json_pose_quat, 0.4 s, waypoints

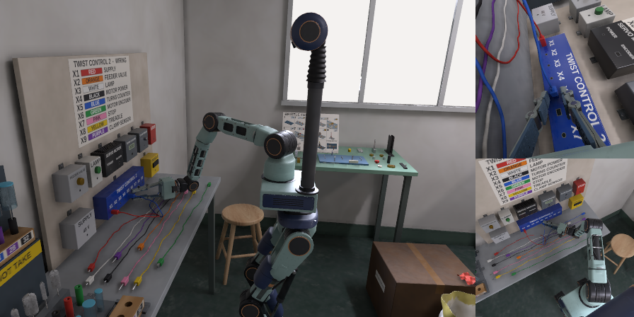R 685 -24 75, 77 64 0, 0 0 100, 27. Base. Camera 44 1430 744, 11 -95 -30, -99 -12 2
{"arm": {"position": [0.685, -0.024, 0.075], "rotation": [0.299, 0.300, 0.639, 0.642], "gripper": 0.027}, "base": [0.000, 0.000, 0.000]}

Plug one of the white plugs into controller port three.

{"arm": {"position": [0.653, -0.048, 0.088], "rotation": [0.303, 0.313, 0.644, 0.629]}}
